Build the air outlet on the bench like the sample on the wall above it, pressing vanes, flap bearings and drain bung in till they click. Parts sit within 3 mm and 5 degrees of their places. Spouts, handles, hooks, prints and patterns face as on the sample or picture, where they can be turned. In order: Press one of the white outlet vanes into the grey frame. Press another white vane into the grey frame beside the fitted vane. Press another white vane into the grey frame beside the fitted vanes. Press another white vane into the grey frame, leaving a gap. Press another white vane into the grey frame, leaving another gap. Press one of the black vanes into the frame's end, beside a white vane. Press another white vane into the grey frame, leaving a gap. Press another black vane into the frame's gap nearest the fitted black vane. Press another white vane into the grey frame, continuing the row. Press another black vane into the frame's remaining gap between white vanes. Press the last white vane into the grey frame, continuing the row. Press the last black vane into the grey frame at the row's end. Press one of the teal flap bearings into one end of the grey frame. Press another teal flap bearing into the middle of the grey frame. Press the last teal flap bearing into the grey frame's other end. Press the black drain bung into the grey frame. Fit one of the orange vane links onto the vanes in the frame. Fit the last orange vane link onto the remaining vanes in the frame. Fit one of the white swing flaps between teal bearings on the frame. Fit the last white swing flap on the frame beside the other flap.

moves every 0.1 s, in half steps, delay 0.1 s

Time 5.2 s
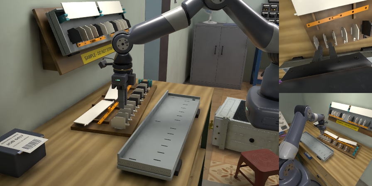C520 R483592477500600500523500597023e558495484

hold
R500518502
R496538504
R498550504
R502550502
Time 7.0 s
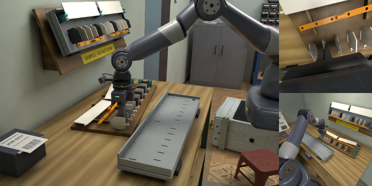C520 R482607477500600500523500597001e554503484

R502486502
R502470502
R504448498
R506430492
R515416477
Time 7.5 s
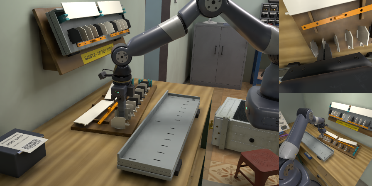C520 R483599477500600500523500597001e557497484

R526410457500502500500
R539426432500504500500
R551448410500506498500
R555474401500508498500
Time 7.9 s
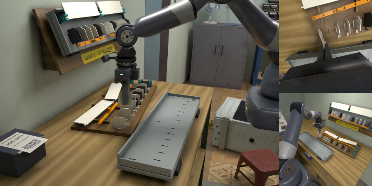C520 R489582465500600500525500597001e565486478

R559490399500508500500
R559496399498508500500
R561498395498508500500
R559504395500508500500
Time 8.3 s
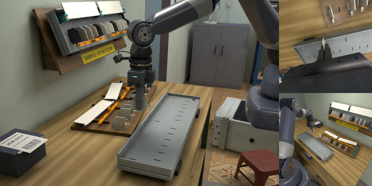C520 R500580445500600500530500595001e571483470

R557514401500506500500
R548532416
R539550434
R524556461
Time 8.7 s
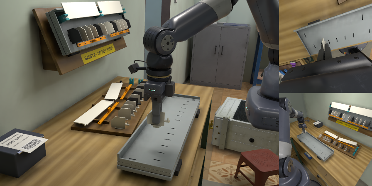C520 R512586422500600500534500594001e575484457

R511548485
R504526498
hold
hold
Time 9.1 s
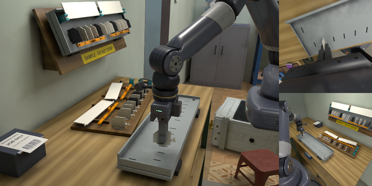C520 R514594418500600500534500594001e574487454

R500498502
R500502500
R498508500
R498510498500502502500
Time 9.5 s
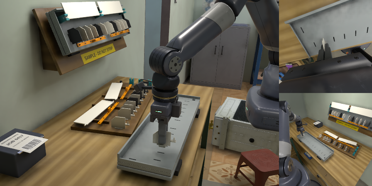C520 R514595418500600500534500594001e574488454

R498508498
R500508498
R500510500
R500510500
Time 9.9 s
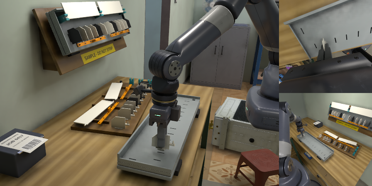C520 R513597417500600500535500594001e573490453

R502508502
R502508502
R502510502
R502512502
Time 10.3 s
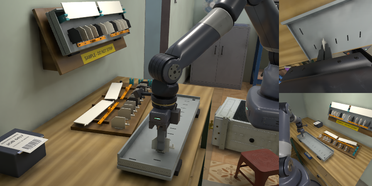C520 R513600417500600500535500594001e572491453

R502510502
R502514502
R502518502
R500522502
